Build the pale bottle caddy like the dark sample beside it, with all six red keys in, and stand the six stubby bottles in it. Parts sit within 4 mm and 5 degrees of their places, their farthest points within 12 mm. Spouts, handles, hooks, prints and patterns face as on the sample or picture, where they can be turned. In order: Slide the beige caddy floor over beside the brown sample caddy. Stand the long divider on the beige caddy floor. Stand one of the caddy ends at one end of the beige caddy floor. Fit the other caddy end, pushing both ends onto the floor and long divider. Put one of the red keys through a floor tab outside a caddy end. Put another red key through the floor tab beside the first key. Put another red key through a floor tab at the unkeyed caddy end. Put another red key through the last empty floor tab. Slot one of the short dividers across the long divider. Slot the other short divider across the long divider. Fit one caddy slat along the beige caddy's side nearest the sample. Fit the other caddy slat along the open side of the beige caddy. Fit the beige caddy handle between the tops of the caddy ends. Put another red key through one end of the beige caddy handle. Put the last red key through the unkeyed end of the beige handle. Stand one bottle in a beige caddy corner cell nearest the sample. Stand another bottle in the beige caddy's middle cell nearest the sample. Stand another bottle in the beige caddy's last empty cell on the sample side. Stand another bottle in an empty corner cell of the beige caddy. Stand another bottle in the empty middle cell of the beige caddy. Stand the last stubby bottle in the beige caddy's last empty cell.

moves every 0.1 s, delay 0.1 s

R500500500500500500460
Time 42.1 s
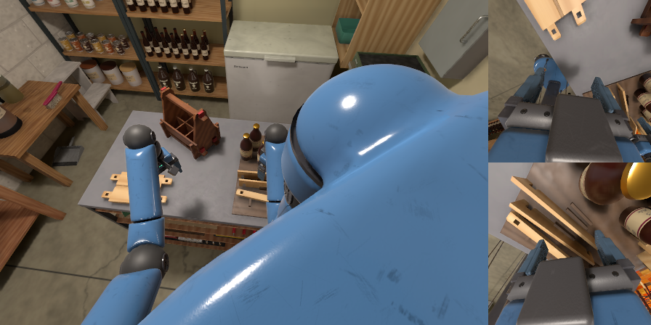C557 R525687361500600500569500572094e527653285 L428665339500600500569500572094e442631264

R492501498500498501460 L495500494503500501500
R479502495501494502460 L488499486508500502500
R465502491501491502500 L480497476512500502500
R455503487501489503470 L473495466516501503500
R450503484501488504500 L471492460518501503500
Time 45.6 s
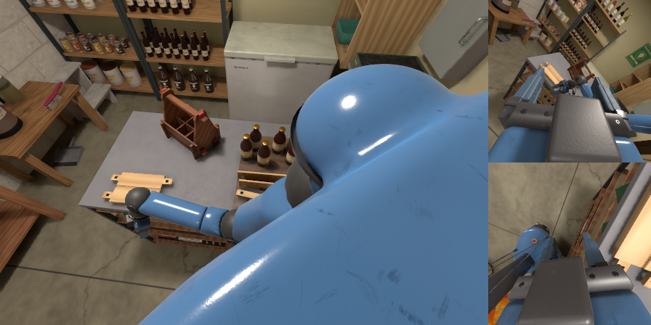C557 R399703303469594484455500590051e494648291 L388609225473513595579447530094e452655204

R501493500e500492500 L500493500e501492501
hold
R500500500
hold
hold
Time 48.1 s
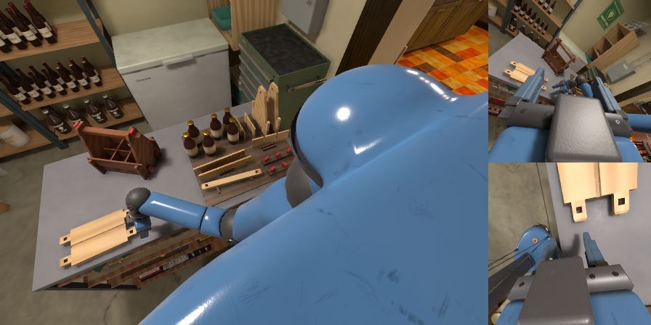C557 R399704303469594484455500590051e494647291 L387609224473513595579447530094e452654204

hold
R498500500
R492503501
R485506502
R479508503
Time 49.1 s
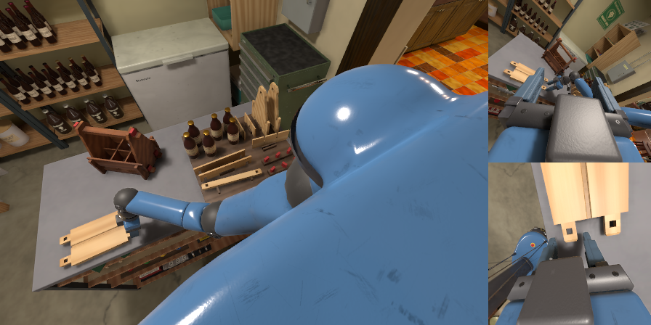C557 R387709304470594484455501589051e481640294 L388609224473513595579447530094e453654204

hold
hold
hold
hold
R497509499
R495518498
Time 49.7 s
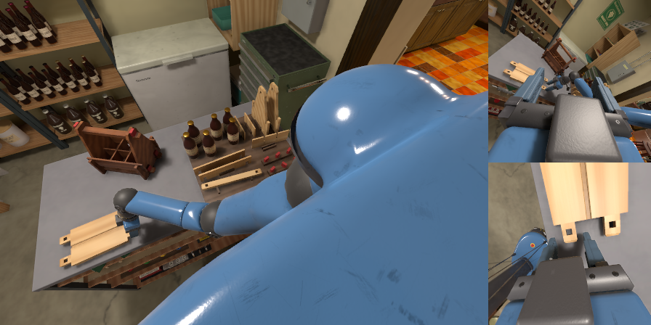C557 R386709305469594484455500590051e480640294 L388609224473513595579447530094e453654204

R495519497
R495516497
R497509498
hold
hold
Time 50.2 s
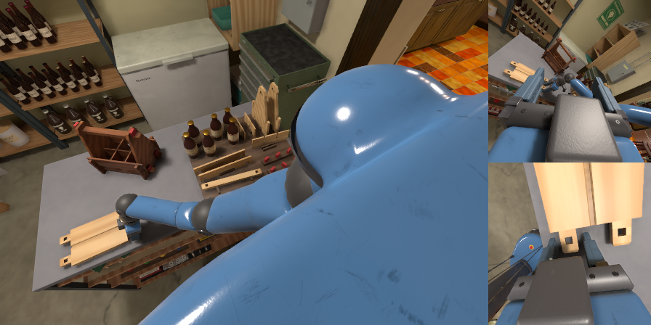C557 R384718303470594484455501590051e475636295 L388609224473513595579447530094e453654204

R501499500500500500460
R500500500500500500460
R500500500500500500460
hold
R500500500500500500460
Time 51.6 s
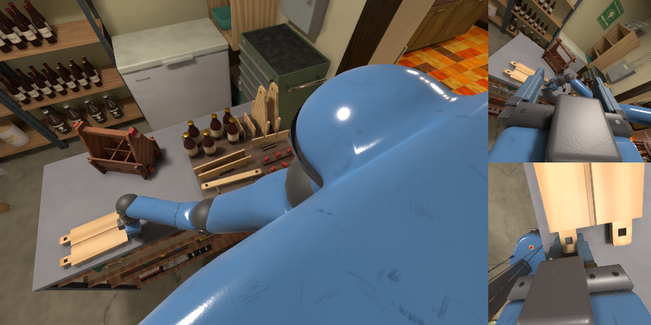C557 R384718303470594484455500590029e475636295 L388609224473513595579447530094e453654205

R521500523500499500500
R522500524501499501500
R523500525501499501500
R523500525501498501500
R522500525501498501500
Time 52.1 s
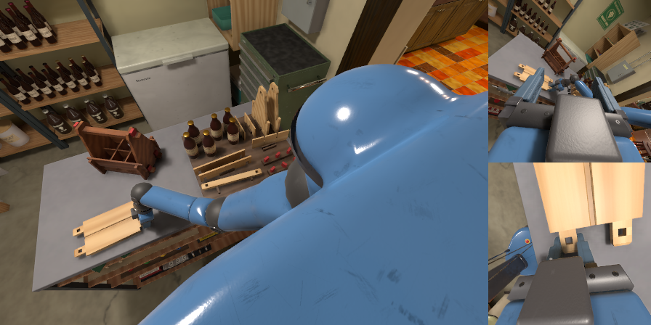C557 R395718315470594483453501588029e484641298 L388609224473513595579447530094e453654204

R521500525
R521500525501499500500
R522500525500498501500
R523499525500498501500
R523499524501498501500
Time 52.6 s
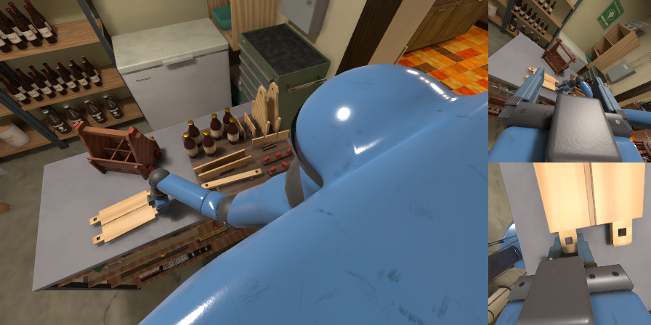C557 R407718329471594482449501586029e492644302 L388609224473513595579447530094e453654205

R522499524501498501500
R521499524
R521500524500499501500
R522500524500498501500
R522499524
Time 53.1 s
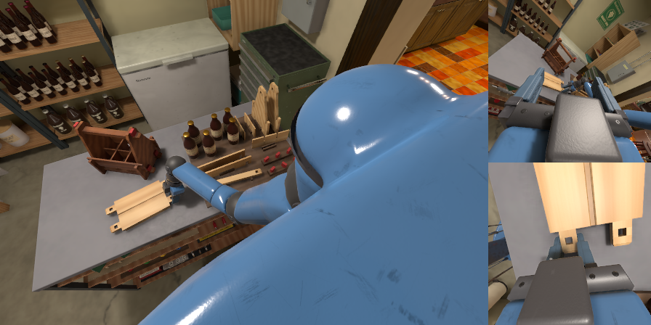C557 R419718342472594481446501584029e498646305 L388609224473513595579447530094e453654204

R521499524500499501500
R518499520500498501500
R513499514
R507499508
R503499503
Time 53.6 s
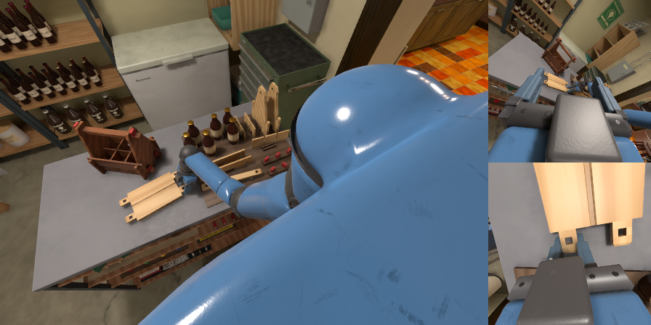C557 R429718353473594480444501583029e500645309 L388609224473513595579447530094e453654204

hold
hold
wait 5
R500498500500500501514
hold
R500499500
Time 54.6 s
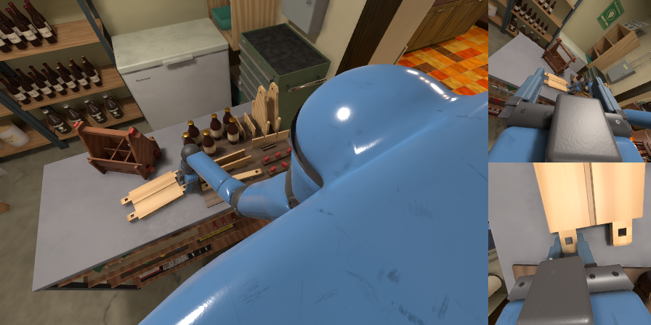C557 R430717354473594480444501583029e501645309 L388609224473513595579447530094e453654204

hold
hold
hold
R502493501
R506480504
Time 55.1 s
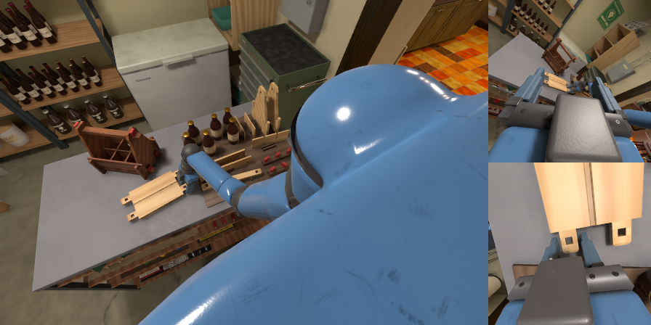C557 R430717354472594480444500583043e501645309 L388609224473513595579447530094e453653205

R514468508501500500485
R522461511503501499500
R529462515503503498500
R536469519503504496500
R540479524503503496500
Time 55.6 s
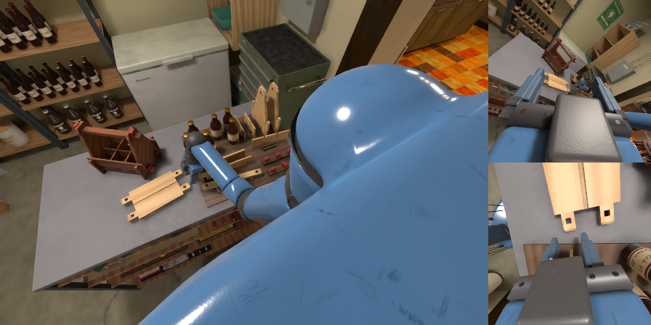C557 R439701359472595484446498584043e507648307 L388609224473513595579447530094e453654205

R544488529503503496500
R546494532502504495500
R547497532502504495500
R547498532502504495500
R547499531502504495500
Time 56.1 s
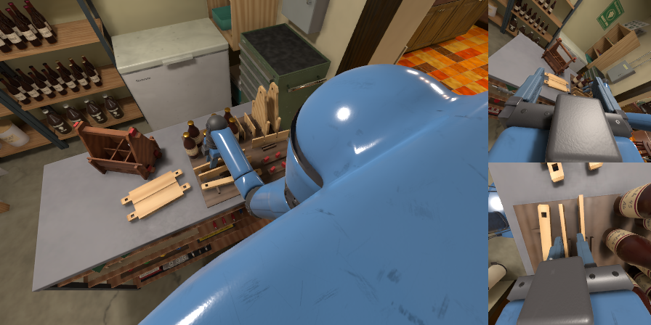C557 R463694375479597491451498587028e513648310 L388609224473513595579447530094e453654204

R547499531503503496500
R547500531503503496500
R547500530502504495500
R547500530502504495500
R547500530502503496500
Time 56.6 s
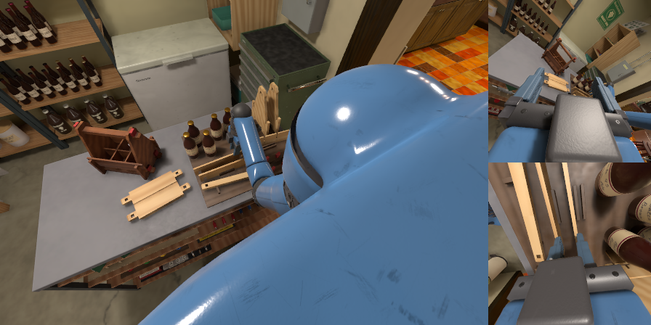C557 R489694392486599496457498590028e518646318 L388609224473513595579447530094e453654205

R548500530502503496500
R548500530502504495500
R547501530502504495500
R544502529501503495500
R541503528501503495500
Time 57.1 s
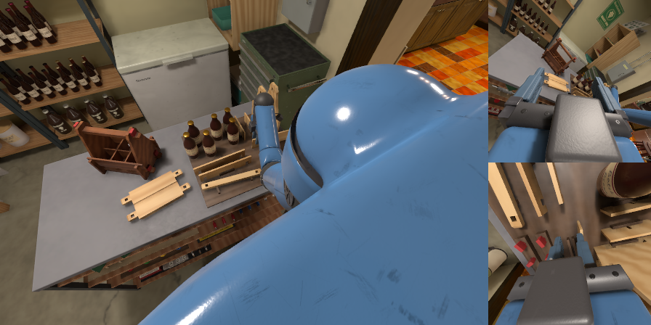C557 R516694409494600500464498593028e524640330 L388609224473513595579447530094e453654204

R534502525501503496500
R525502518500502497500
R515501511
R506500505
R501499501501500499500
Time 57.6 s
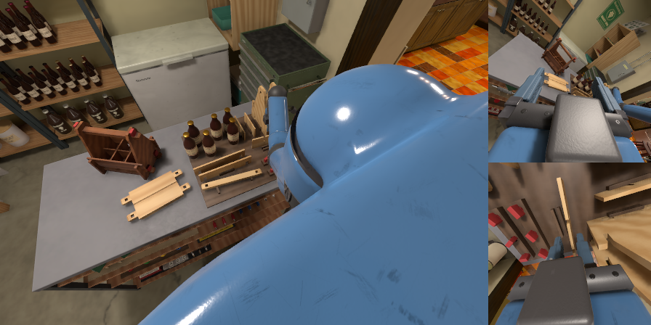C557 R532695420500600499467500594028e529632341 L388609224473513595579447530094e453654204

R500500500
hold
hold
hold
hold
R500509499
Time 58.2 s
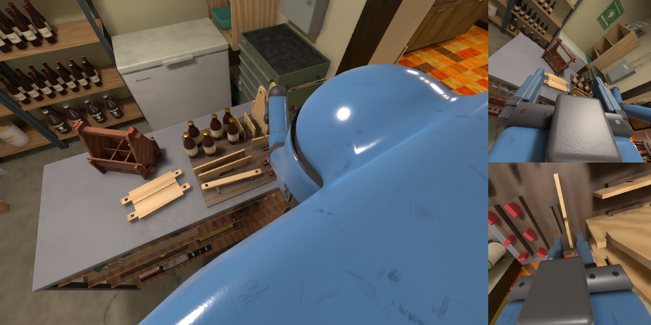C557 R533696421501600500467500594028e529632341 L388609224473513595579447530094e453654204

R500519499500500501500
R500521499
R500518500
R500510501
hold
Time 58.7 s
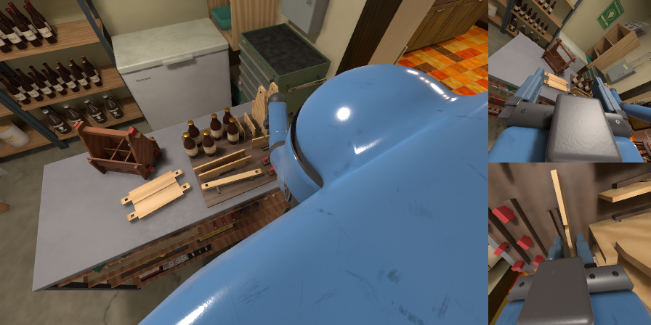C557 R533705421500600500467500594028e530631342 L388609224473513595579447530094e453654204

hold
R500500499500500500472
hold
hold
hold
hold
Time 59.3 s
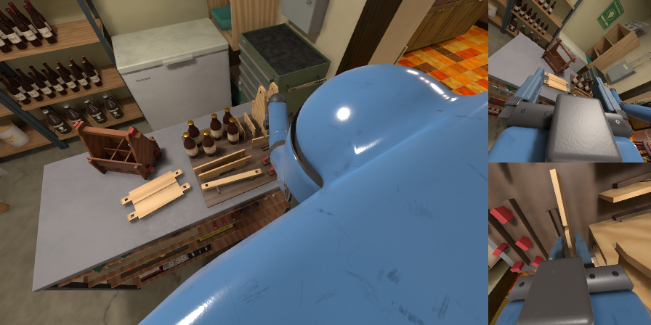C557 R533705421500600500467500594017e530631342 L388609224473513595579447530094e453654205

hold
R500498500
R500492500
R500485500
R500484500
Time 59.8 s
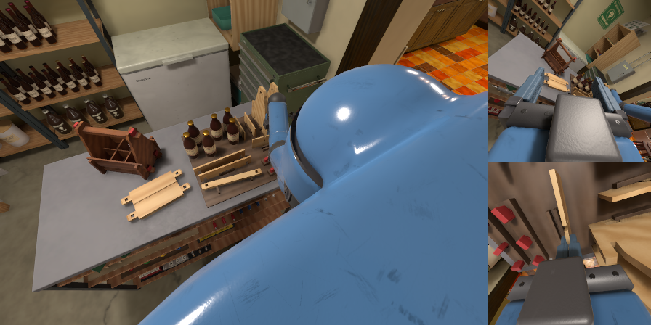C557 R533703421500600500467500594005e530631342 L388609224473513595579447530094e453653204

R500486500
R500491499
hold
hold
hold
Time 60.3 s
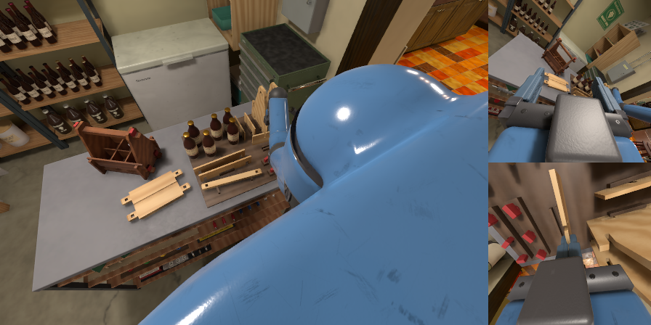C557 R533698421500600500467500594005e529632341 L388609224473513595579447530094e453654204

hold
hold
R500500501
hold
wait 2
R487498495
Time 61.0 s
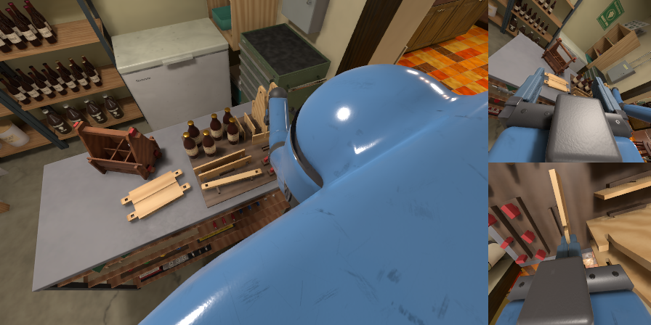C557 R533698421500600500467500594005e530632341 L388609224473513595579447530094e453654204

R472495489500499500500
R460493484500498500500
R453492481500498500500
R449493480500498500500
R449494480500497500500
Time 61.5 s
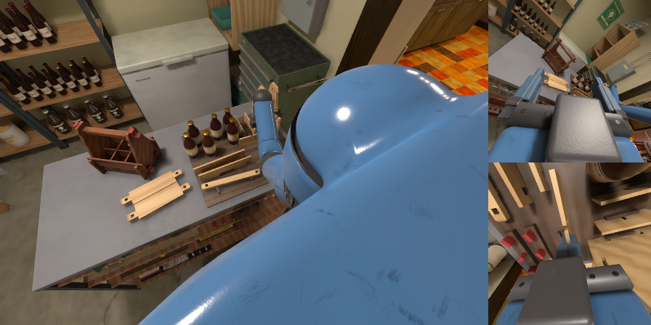C557 R514695414500600501465499594005e523637335 L388609224473513595579447530094e453654204

R450494479500497501500
R451495479500498501500
R450496479500498500500
R450496478500497500500
R450497478500497501500
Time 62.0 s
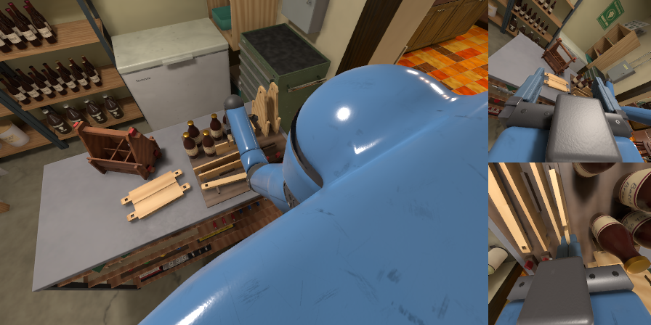C557 R485692402500600501460499592005e513641327 L388609224473513595579447530094e452654204

R450498478500497501500
R450499478500497500500
R450499478500497500500
R450500478500497501500
R451501477500498501500
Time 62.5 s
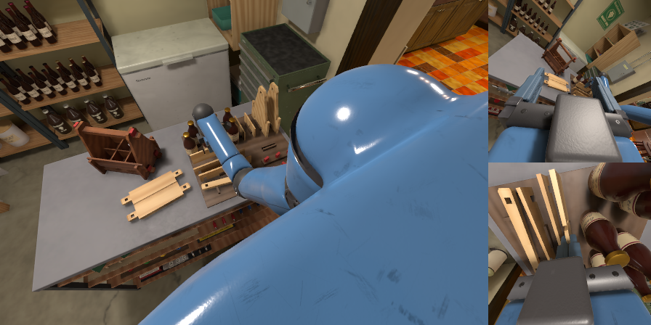C557 R458692390500600502455499589005e502641322 L388609224473513595579447530094e453654204

R451502476500498501500
R451502475500497501500
R452502473500497500500
R454502472500497500500
R455504471499497500500
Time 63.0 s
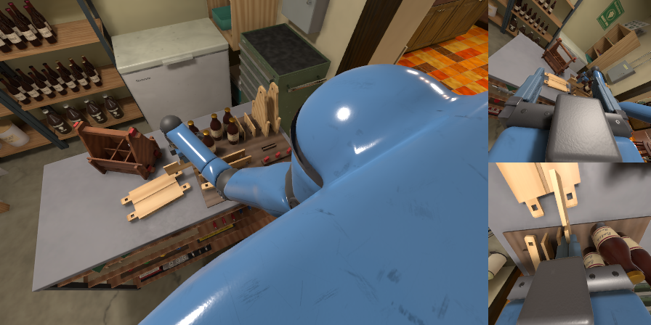C557 R431693375500600502451498587005e490637319 L388609224473513595579447530094e453654204

R455504470499497501500
R456504468500497501500
R459505465500498500500
R463505465499498500500
R469505467499497500500
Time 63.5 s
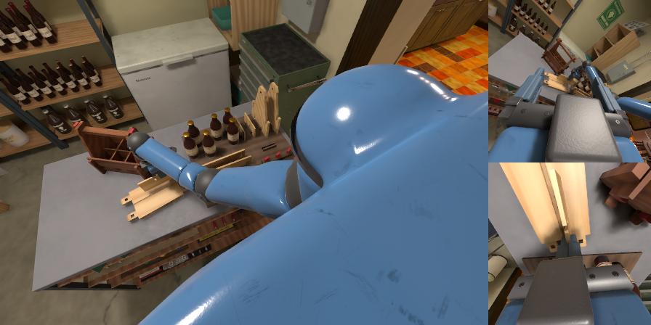C557 R407696357500600501446499584005e476630315 L388609224473513595579447530094e453654204

R478504472
R487503480500499500500
R494502489
hold
R500499500
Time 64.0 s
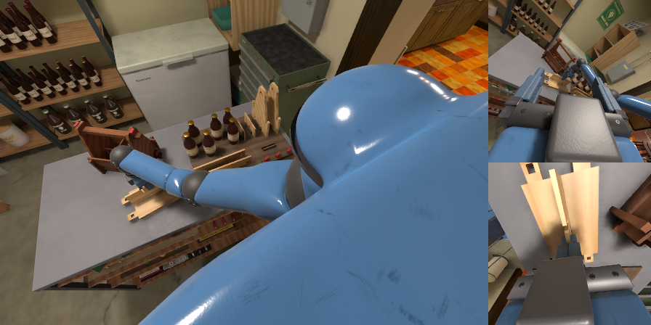C557 R398698346500600501444500583005e469626311 L388609224473513595579447530094e453654205

R500499500
hold
hold
R500504499
R501508499500499500500
R500509500
